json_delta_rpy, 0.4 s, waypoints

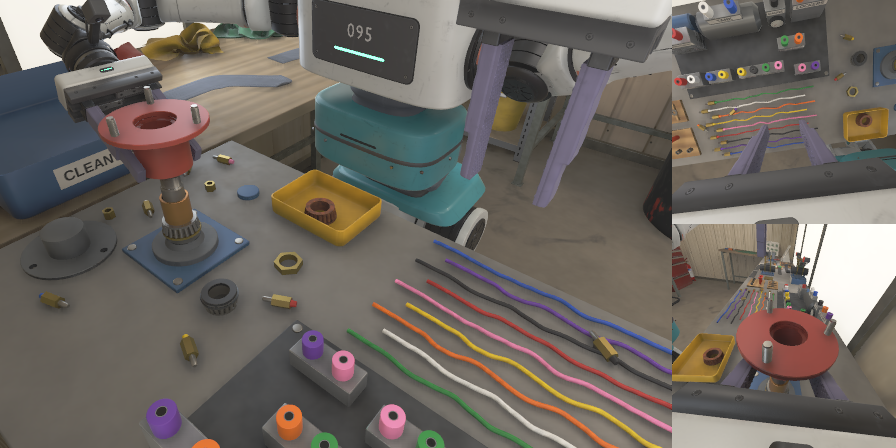R 472 -78 1014, 8 89 -45, 100 -9 0, 71. L 380 339 1118, 0 0 -100, 0 -100 0, 56. Base. Camera 740 432 1326, -62 -49 -62, -63 77 2

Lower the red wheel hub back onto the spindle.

{"right": {"position": {"x": -0.6, "y": -0.8, "z": -53.5}, "rotation": {"roll": 0.4, "pitch": -0.1, "yaw": 0.0}, "grip": 0.48}, "left": {"position": {"x": -0.9, "y": -0.1, "z": 0.3}, "rotation": {"roll": 0.0, "pitch": -0.1, "yaw": 0.0}}, "base": {"forward": -0.2, "left": 0.0, "turn_left": 0.0}}
